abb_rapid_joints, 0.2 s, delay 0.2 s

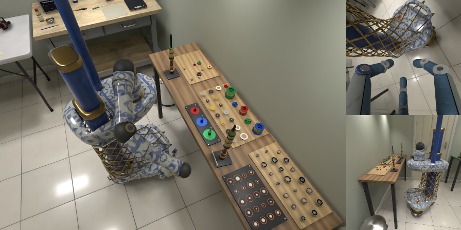R joints 127 94 53 76 -67 88 22, -12 -359 624, -10 61 -79, 15 -77 -62, 48, tips 0 -32 147, 28 16 146, -28 16 147. Torso joints 497. Base. Camera -251 -774 1760, 37 46 -81, 77 -63 -1
MoveAbsJ [127.4,94.2,53.4,75.8,-67.5,88.3,21.5], vmax, fine, tool0;
g_MoveTo 48.1;
Set_thumb [0.0,-32.3,146.5];
Set_index [27.8,16.3,146.3];
Set_middle [-27.5,15.6,146.5];
Set_torso [497.0];
Set_base [0.0,0.0,0.0];

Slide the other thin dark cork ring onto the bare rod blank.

MoveAbsJ [127.6,93.9,53.6,76.1,-67.4,88.5,21.7], vmax, fine, tool0;
Set_thumb [0.0,-32.5,146.7];
Set_index [28.0,16.3,146.2];
Set_middle [-27.6,15.6,146.4];
Set_torso [461.4];
